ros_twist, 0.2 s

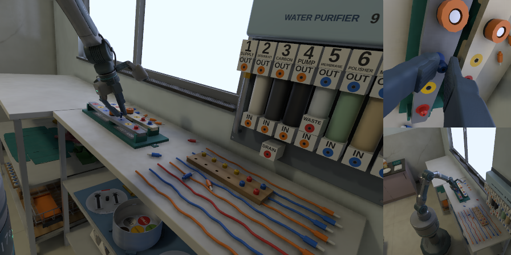R 493 382 922, 38 10 -92, 88 26 39, 12. Base. Camera 292 -493 1197, 50 80 -33, 87 -48 15

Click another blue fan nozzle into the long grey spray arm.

twist: {linear: {x: 0.000, y: -0.007, z: -0.010}, angular: {x: 0.02, y: 0.03, z: 0.05}}
gripper: {position: 0.007}
cmd_vel: {linear: {x: 0.000, y: 0.000}, angular: {z: 0.00}}
